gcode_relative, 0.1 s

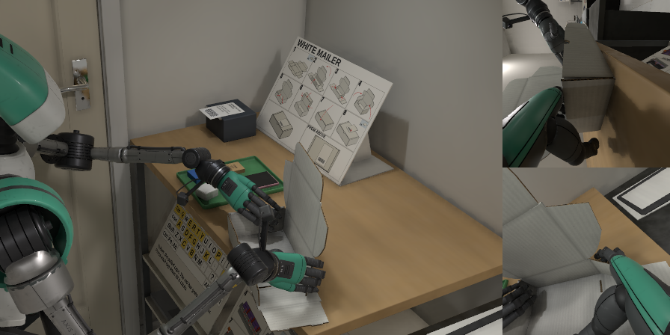R 600 -203 885, 20 85 -50, 89 -36 -26, 96, tips 15 -36 106, 21 129 107, 4 130 108, -12 130 105, -31 125 83. L 660 3 851, 75 -24 -61, 17 97 -17, 54, tips 15 -22 123, 21 -95 125, 4 -87 125, -13 -90 122, -28 -89 109. Base. Camera -12 -1390 1834, 36 80 -48, 92 -40 2

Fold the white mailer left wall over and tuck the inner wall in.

T1 G91 G1 X0.0 Y0.0 Z0.0 A0.0 B0.0 C0.0 S95.6
T2 G91 G1 X-0.6 Y-3.2 Z17.1 A0.3 B4.0 C1.0 S71.4
T2 M100 (thumb) -0.8 6.0 -0.3
T2 M100 (index) 0.0 -5.6 -1.6
T2 M100 (middle) 0.0 -5.8 -0.3
T2 M100 (ring) -0.2 -6.3 0.8
T2 M100 (little) -0.2 -4.6 -1.6
